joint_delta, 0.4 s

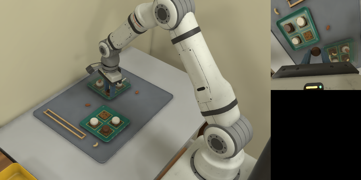R joints 7 38 103 -1 40 99, 593 -63 905, -1 -1 -100, 96 -27 0, 33. Torso joints 526. Base. Camera -71 684 1774, 44 -62 -65, -78 -63 7

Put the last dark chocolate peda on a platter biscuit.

R448523552509424558497 B500500500
